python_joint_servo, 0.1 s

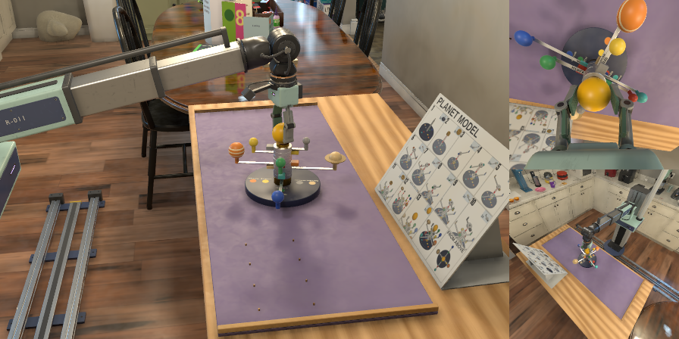R joints -2 100 178 178 0 -100 167, 852 32 171, 0 0 -100, -27 96 0, 51. Torso joints 612. Camera 594 -1371 819, 12 88 -47, 99 -14 -2
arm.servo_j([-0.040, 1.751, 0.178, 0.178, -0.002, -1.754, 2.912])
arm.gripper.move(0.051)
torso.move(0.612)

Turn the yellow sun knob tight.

arm.servo_j([-0.039, 1.751, 0.178, 0.178, -0.002, -1.754, 2.907])
arm.gripper.move(0.062)
